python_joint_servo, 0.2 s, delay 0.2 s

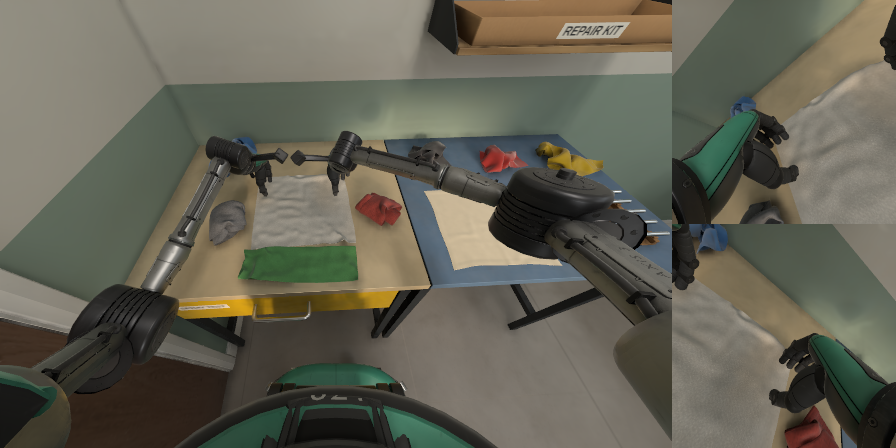R joints 77 15 -87 68 39 -59 63, 637 4 834, 3 1 -100, 100 7 3, 43, tips 15 18 124, 21 76 125, 4 76 125, -13 76 122, -28 78 109. L joints 38 18 -20 83 14 -71 20, 634 211 834, 3 0 -100, -100 -5 -3, 43, tips 15 -18 125, 21 -76 125, 4 -76 125, -13 -76 122, -28 -78 109. Torso joints 255. Base. Head 0 46. Camera 127 0 1301, 61 0 -79, 0 -100 0
right.servo_j([1.351, 0.254, -1.517, 1.192, 0.684, -1.035, 1.097])
right.gripper.move(0.043)
right.move_thumb(0.015, 0.018, 0.124)
right.move_index(0.021, 0.076, 0.125)
right.move_middle(0.004, 0.076, 0.125)
right.move_ring(-0.013, 0.076, 0.122)
right.move_little(-0.028, 0.078, 0.109)
left.servo_j([0.665, 0.316, -0.341, 1.452, 0.237, -1.245, 0.352])
left.gripper.move(0.043)
left.move_thumb(0.015, -0.018, 0.125)
left.move_index(0.021, -0.076, 0.125)
left.move_middle(0.004, -0.076, 0.125)
left.move_ring(-0.013, -0.076, 0.122)
left.move_little(-0.028, -0.078, 0.109)
torso.move(0.255)
base.move(0.000, 0.000, 0.000)
head.move(0.000, 0.803)

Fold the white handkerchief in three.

right.servo_j([1.349, 0.251, -1.517, 1.186, 0.682, -1.031, 1.095])
right.move_thumb(0.015, 0.017, 0.125)
right.move_index(0.021, 0.075, 0.125)
left.servo_j([0.666, 0.316, -0.341, 1.446, 0.237, -1.240, 0.350])
left.move_middle(0.004, -0.077, 0.125)
